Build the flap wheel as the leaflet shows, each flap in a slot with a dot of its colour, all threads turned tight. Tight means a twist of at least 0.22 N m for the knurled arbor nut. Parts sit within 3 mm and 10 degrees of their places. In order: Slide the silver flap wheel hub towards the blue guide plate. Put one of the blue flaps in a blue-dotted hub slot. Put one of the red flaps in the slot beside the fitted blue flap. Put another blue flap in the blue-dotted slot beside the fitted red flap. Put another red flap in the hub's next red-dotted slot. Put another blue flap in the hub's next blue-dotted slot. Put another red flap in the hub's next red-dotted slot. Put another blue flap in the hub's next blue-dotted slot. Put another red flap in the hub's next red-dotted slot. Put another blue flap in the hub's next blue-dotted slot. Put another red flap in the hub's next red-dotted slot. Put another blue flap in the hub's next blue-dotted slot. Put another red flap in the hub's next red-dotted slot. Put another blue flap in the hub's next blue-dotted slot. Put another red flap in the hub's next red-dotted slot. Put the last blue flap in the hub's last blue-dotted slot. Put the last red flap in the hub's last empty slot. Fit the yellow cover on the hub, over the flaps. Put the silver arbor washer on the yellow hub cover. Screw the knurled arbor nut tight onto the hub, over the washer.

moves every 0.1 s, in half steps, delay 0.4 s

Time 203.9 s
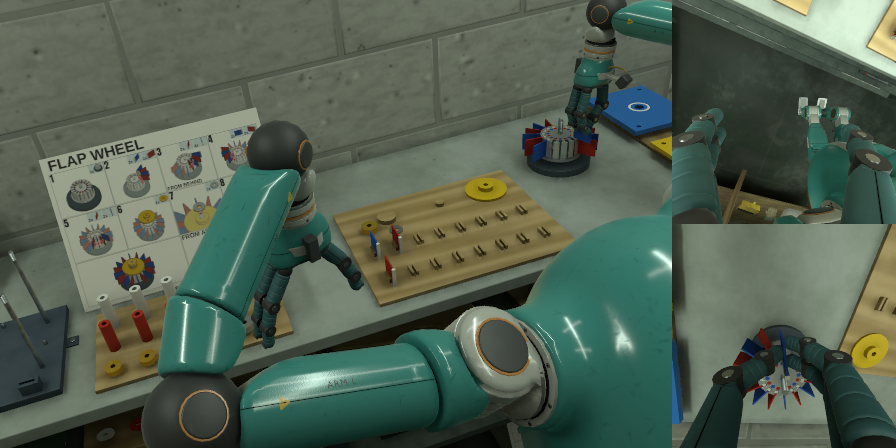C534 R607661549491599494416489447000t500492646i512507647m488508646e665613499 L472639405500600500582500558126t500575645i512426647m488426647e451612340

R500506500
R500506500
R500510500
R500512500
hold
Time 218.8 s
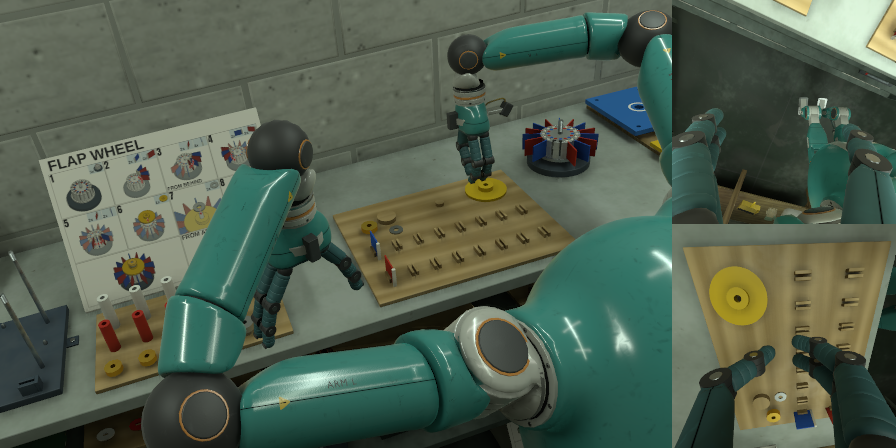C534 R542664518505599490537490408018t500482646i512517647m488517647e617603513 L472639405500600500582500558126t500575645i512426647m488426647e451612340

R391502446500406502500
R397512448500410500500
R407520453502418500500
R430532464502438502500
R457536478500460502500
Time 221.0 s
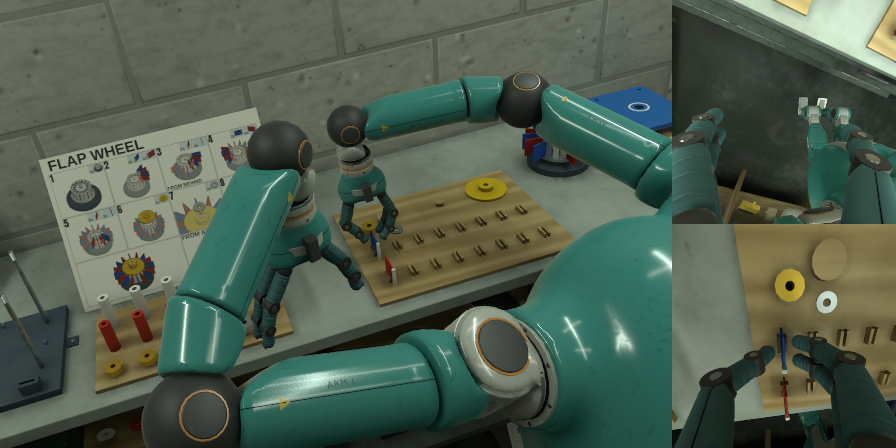C534 R493677494510600503595490529018t500482646i512517647m488517647e562617496 L472639405500600500582500558126t500575645i512426647m488426647e451612340

Rt500506500i500494500m500495500
Rt500506500i500494500m500495500
Rt500506500i500494500m500495500
R500498500t500502499m500495500
R500492500t500503498i500497498m500498499
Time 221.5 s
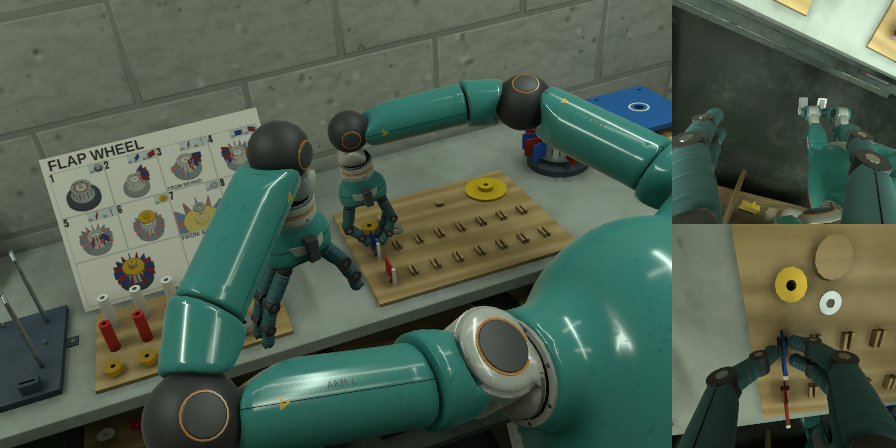C534 R493679494510600503595490529007t500488646i512511647m488512647e562618497 L472639405500600500582500558126t500575645i512426647m488426647e451612340

R500484500t500508496i500494497m500496498
R500468500t500512495i500492496m500494497
R502452500t500513494i500491496m500493496
R508442504500508500500m500492497e506466492
R520442509500520500500t500511495
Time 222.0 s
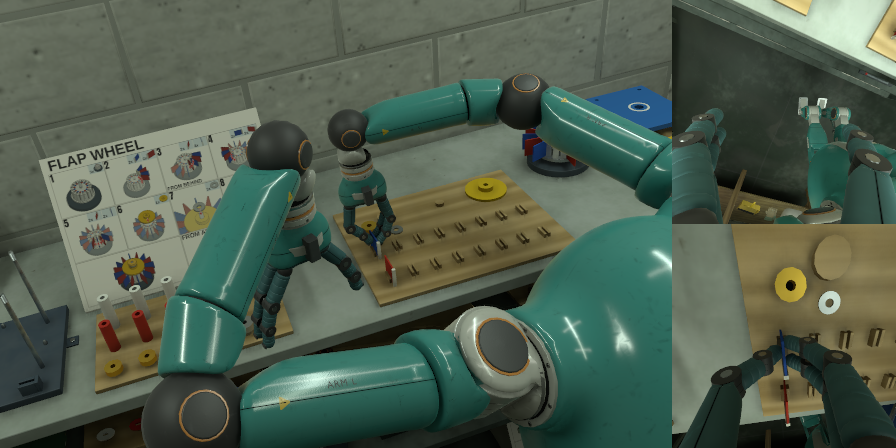C534 R493678494510600503595490529000t500491646i512507647m488508647e562618497 L472639405500600500582500558126t500575645i512426647m488426647e451612340

R541450520500542500500m500492497
R562460534500564500500
R578476543498580500500
R588490545498588500500
R589498547498592498500e594480539
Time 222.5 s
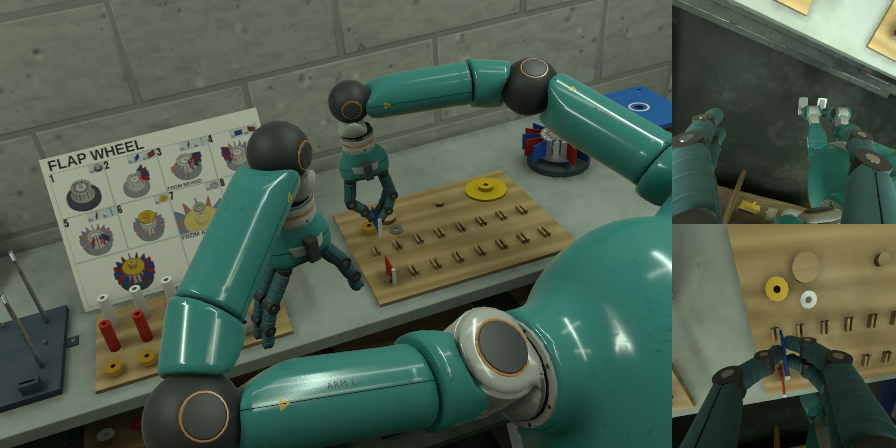C534 R496665496510600502598490519000t500492645i512507647m488508647e564611496 L472639405500600500582500558126t500575645i512426647m488426647e451612340

R589500547498592498500e596480532
R589500547498592500500
R591500547500592500500
R592500545500594498500
R592500545498594498500
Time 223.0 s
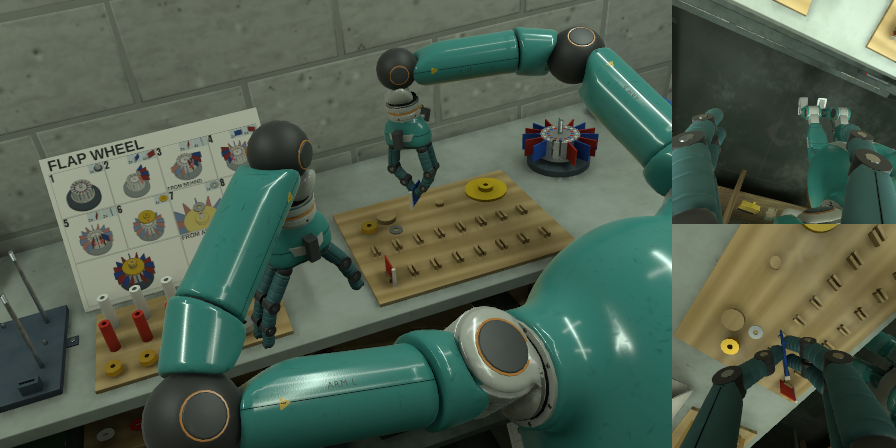C534 R518660507508600495582490444000t500492645i512507647m488508647e586604507 L472639405500600500582500558126t500575645i512426647m488426647e451612340

R589500547498592500500e598494500
R591500547500592500500e597494494
R592498545500592500500e593500489
R592500545498592500500e589506487
R592500545498594500500
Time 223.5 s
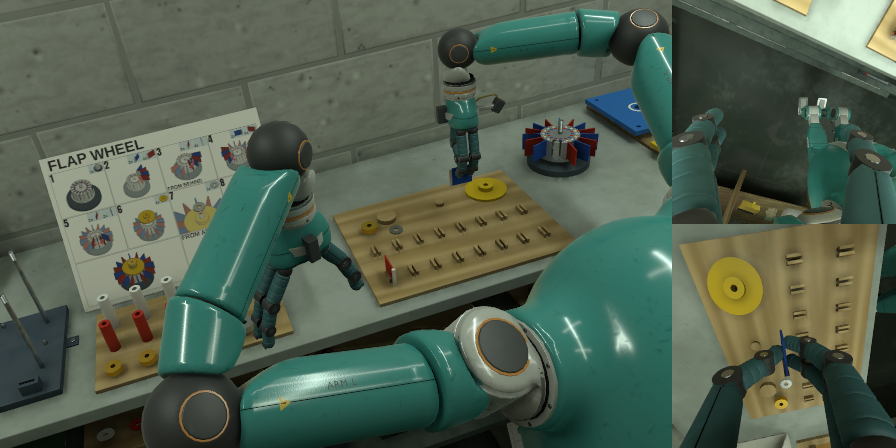C534 R543661520501599490510490401000t500492645i512507647m488508647e613602512 L472639405500600500582500558126t500575645i512426647m488426647e451612340

R590500545500594498500
R592500545498592498500
R590500545498592500500
R590502543500592500500
R586500541500586498500
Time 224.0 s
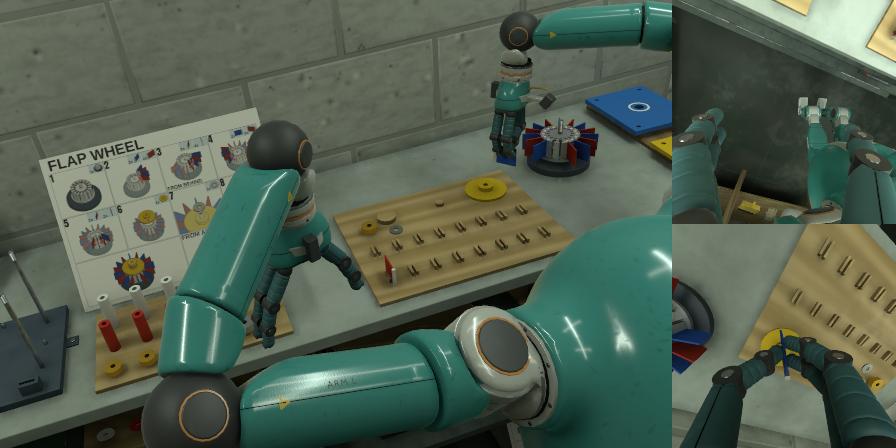C534 R567660532493599492430489429000t500492645i512507647m488508647e639603509 L472639405500600500582500558126t500575645i512426647m488426647e451611340

R570498534500570498500
R551500525500552500500
R527502514500530500500
R510504505500512500500
R502504502
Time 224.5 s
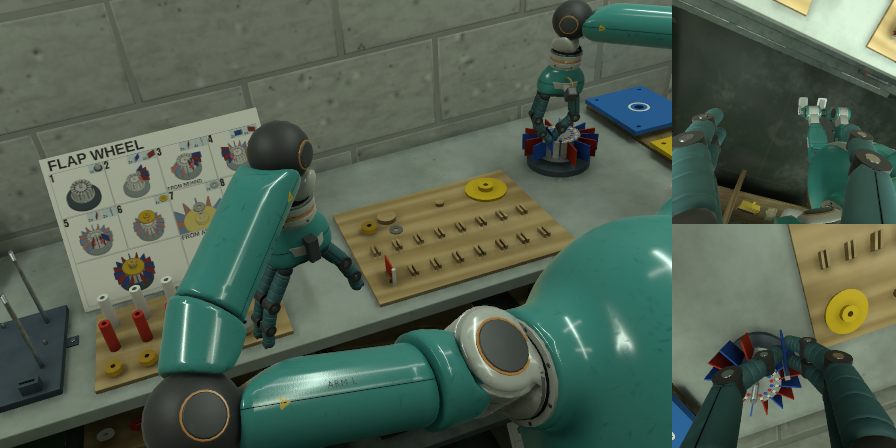C534 R590661544490599500401490504000t500492645i512507647m488508647e657609503 L472639405500600500582500558126t500575645i512426647m488426647e451612340

R500504500
hold
R500502500
Rm500491496
hold
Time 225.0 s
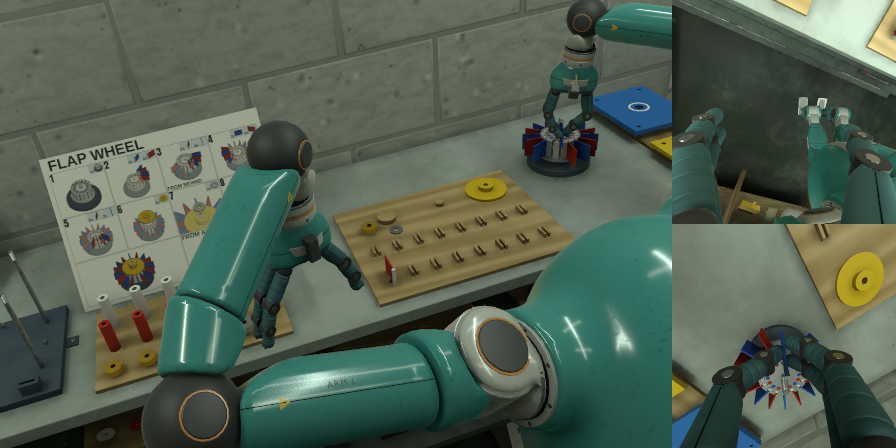C534 R596661547490599502403490523000t500492645i512507647m488508647e661611501 L472639405500600500582500558126t500575645i512426647m488426647e451611340

hold
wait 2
R500502502500506498500
R500504504502512498500
R500506504
R500506502
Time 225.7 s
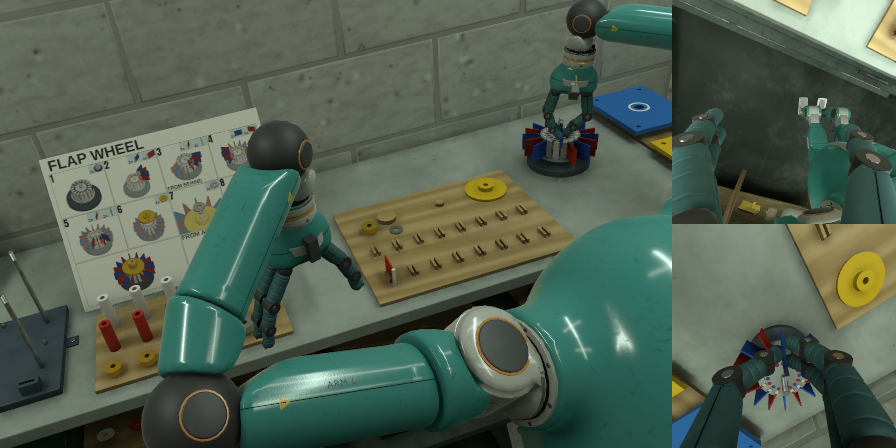C534 R596662547490599502403490523000t500492646i512507647m488508646e661611501 L472639405500600500582500558126t500575645i512426647m488426647e451611340

R502506500
R500508500
R500510500
R500510500
R500506500
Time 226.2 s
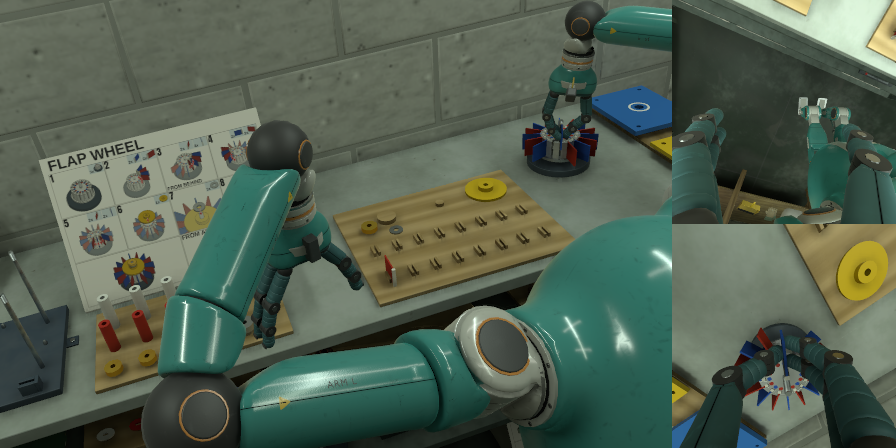C534 R596663548491600503404490528000t500492646i512507647m488508646e661611501 L472639405500600500582500558126t500575645i512426647m488426647e451611340

hold
hold
R500512500
R500522500
R502524500
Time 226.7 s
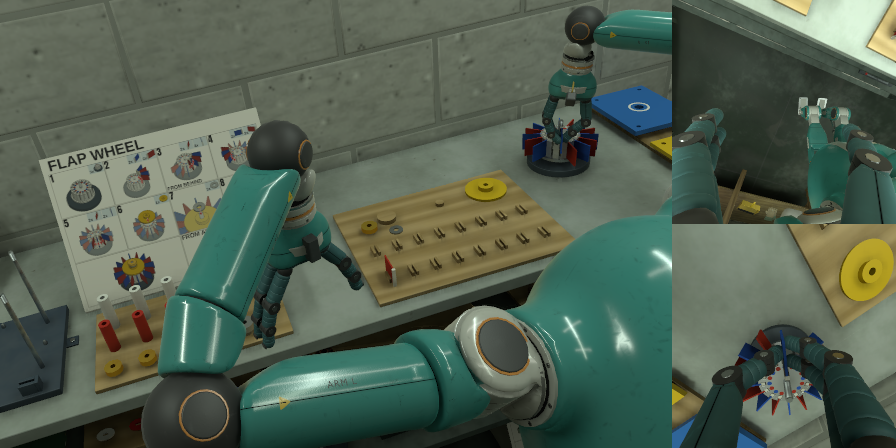C534 R596665548491600503404490528000t500492646i512507647m488508646e661611501 L472639405500600500582500558126t500575645i512426647m488426647e451611340

R500522500
R500518500
R500512500t500508497i500493497m500493497
Rt500503499i500498499m500498499
Rt500499500i500501500m500501500
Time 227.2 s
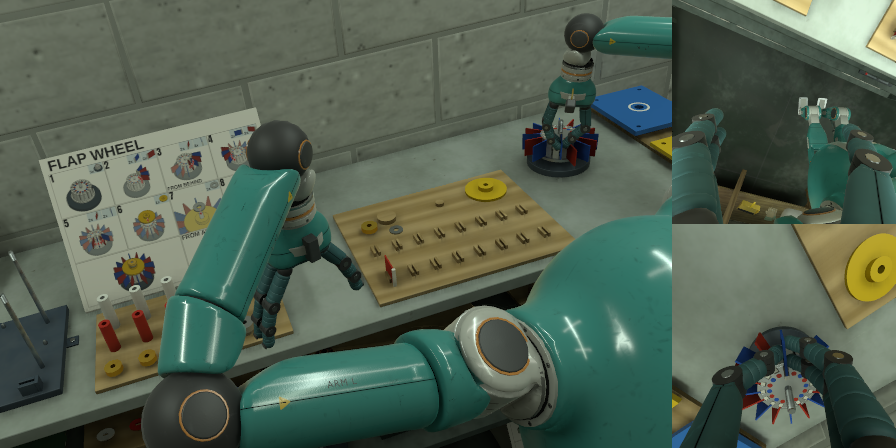C534 R596669548491600503404490528000t500492646i512507647m488508646e662612501 L472639405500600500582500558126t500575645i512426647m488426647e451611340

Rt500498500i500502500m500502500
Rt500497500i500503500m500503500
Rt500497500i500504500m500504500
Rm500502500
hold
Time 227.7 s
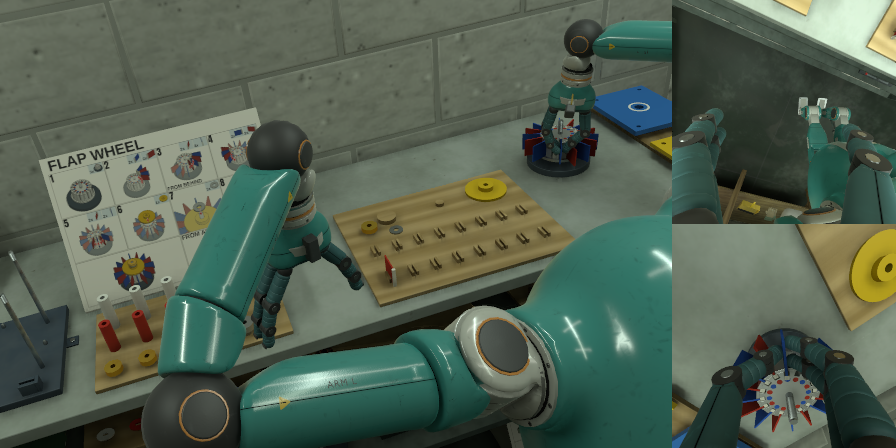C534 R596671548491600503404490528001t500491646i512508647m488509647e662613502 L472639405500600500582500558126t500575645i512426647m488426647e451611340

hold
Rt500499499i500500499
hold
hold
hold
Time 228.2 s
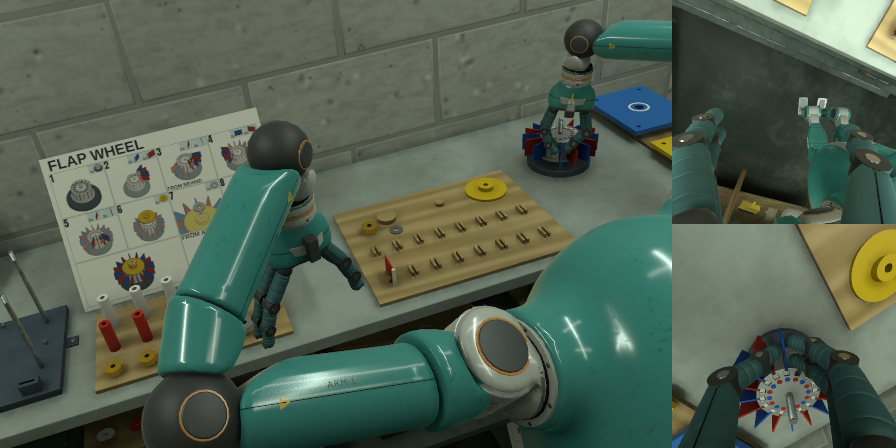C534 R596671548491600503404490528008t500488646i512512647m488512647e662613502 L472639405500600500582500558126t500575645i512426647m488426647e451611340

R500496500
R498488498
R492476496500494500500
R483470489502482500500
R462474472502458500500
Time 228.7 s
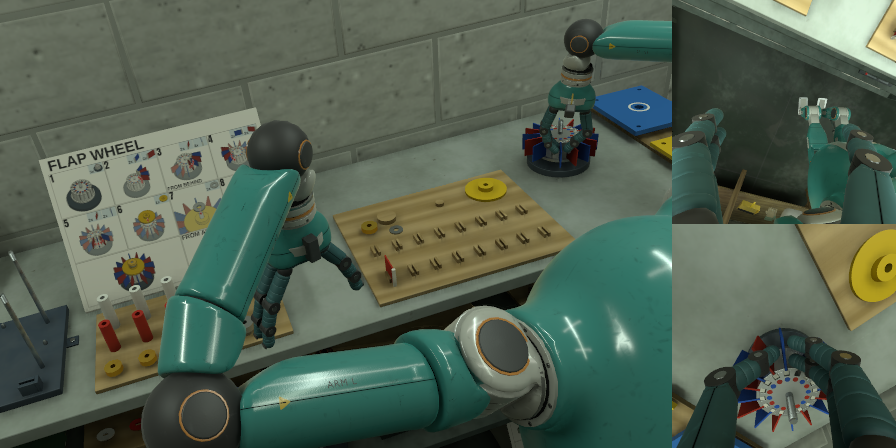C534 R596671548491600503404490528008t500487645i512512646m488512647e662613502 L472639405500600500582500558126t500575645i512426647m488426647e451611340

R441484455502436498500t500495500i500505500m500505500
R423494444504418498500
R415500439504408500500e455478517
R411500437504404502500e449476517
R412498435504402504500e443478519
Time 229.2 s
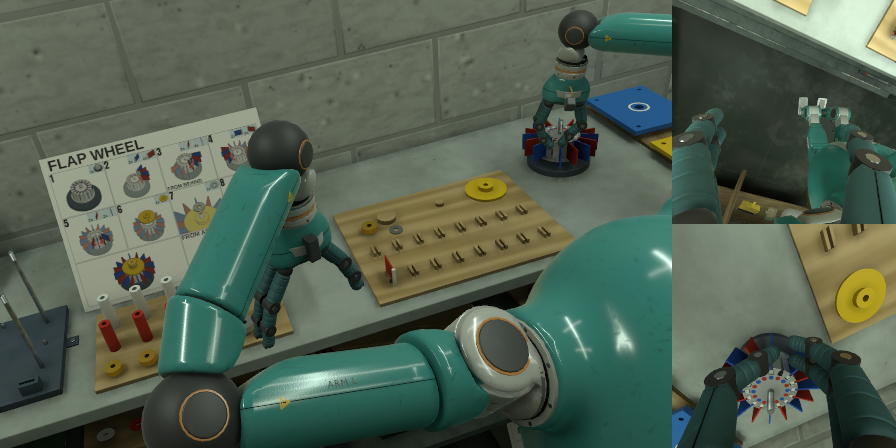C534 R590665543490599502401490506009t500486645i512512646m488512647e660611502 L472639405500600500582500558126t500575645i512426647m488426647e451611340

R412498433504402504500
R412500435504404504500
R412502435502404504500
R412500435500404504500
R412500435500402504500e409492513
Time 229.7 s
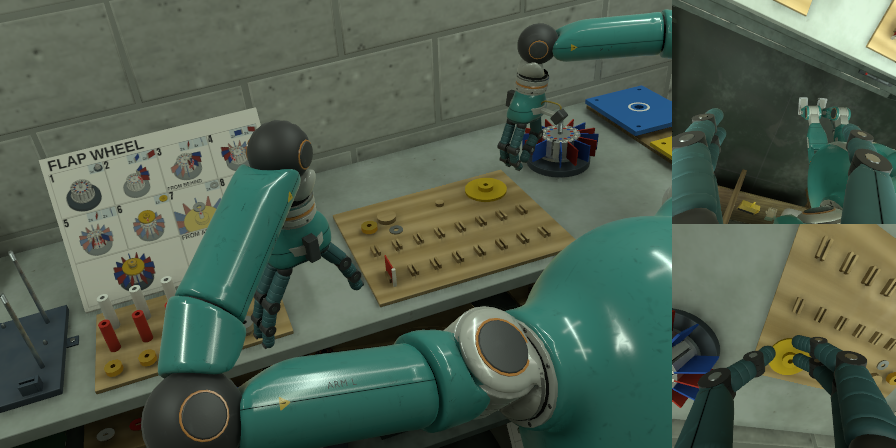C534 R567665526490599497433491427018t500482645i512517646m488517647e647606507 L472639405500600500582500558126t500575645i512426647m488426647e451612340

R412500435500402506500e405496509
R411498437500404506500e402502504
R412500435498404504500e394508500
R412502435498404504500e388514494
R410500435498404504500e387516483
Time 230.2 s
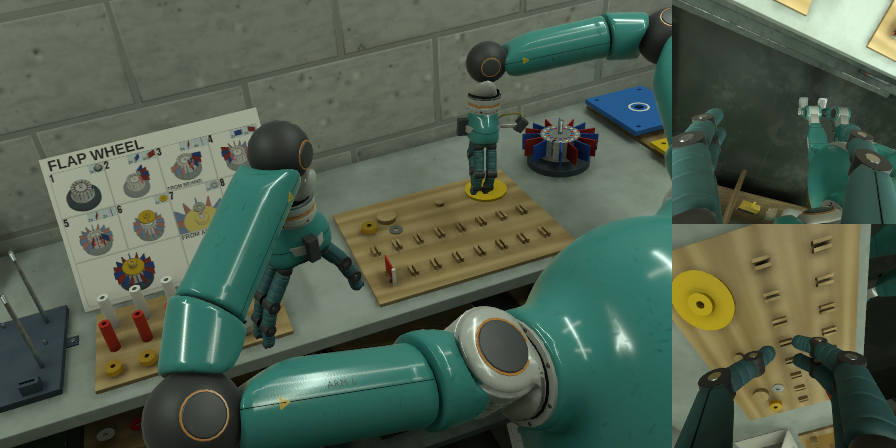C534 R543665508493599489517490402018t500482645i512517646m488517647e625603512 L472639405500600500582500558126t500575645i512426647m488426647e451612340

R412502435496404504500e383518473
R412502433496404504500
R416510435496406502500
R423522442498414502500
R442532457498436502500
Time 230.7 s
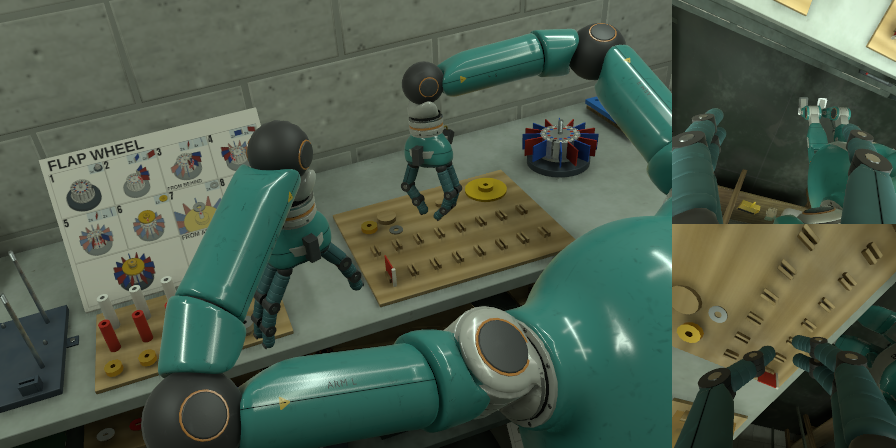C534 R519665490503599483588489454018t500482645i512517646m488517647e595605511 L472639405500600500582500558126t500575645i512426647m488426647e451612340

R464536472498458500500
R483530487500480500500
R494518498
R500508502
R500504500500500502500
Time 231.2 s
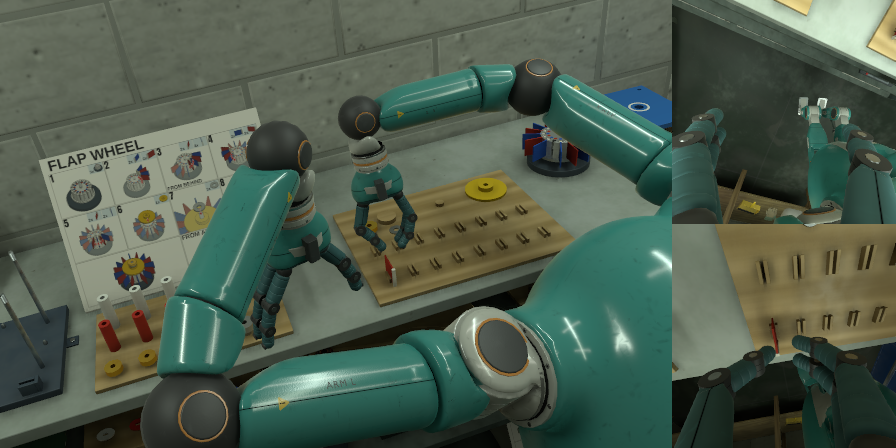C534 R500670475515598485596490526018t500482645i512517646m488517647e567613499 L471639405500600500582500558126t500575645i512426647m488426647e451612340

hold
hold
hold
hold
hold
